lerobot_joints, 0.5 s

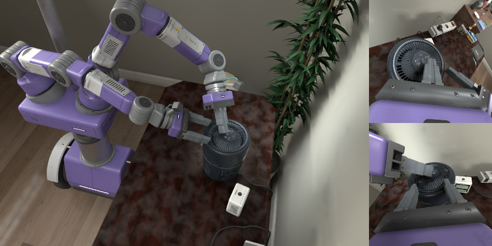R joints -74 86 0 38 68 24 99, 157 615 220, -17 92 -35, 98 18 -1, 65. L joints 68 4 -30 105 -110 -54 -88, 144 670 229, 67 37 -64, 67 -66 33, 0. Torso joints 120. Camera 755 695 976, -62 -16 -77, -26 96 1
{"right_j1.pos": -73.7, "right_j2.pos": 86.2, "right_j3.pos": 0.0, "right_j4.pos": 38.4, "right_j5.pos": 67.6, "right_j6.pos": 23.9, "right_j7.pos": 99.4, "right_grip.pos": 69, "left_j1.pos": 67.7, "left_j2.pos": 4.1, "left_j3.pos": -29.7, "left_j4.pos": 105.0, "left_j5.pos": -109.6, "left_j6.pos": -53.5, "left_j7.pos": -87.9, "left_grip.pos": 0, "t1.pos": 119.6}

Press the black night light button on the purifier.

{"right_j1.pos": -73.9, "right_j2.pos": 86.6, "right_j3.pos": -0.6, "right_j4.pos": 37.8, "right_j5.pos": 67.2, "right_j6.pos": 24.1, "right_j7.pos": 100.1, "right_grip.pos": 69, "left_j1.pos": 68.8, "left_j2.pos": 5.8, "left_j3.pos": -30.8, "left_j4.pos": 99.8, "left_j5.pos": -111.6, "left_j6.pos": -57.0, "left_j7.pos": -84.3, "left_grip.pos": 0, "t1.pos": 119.5}
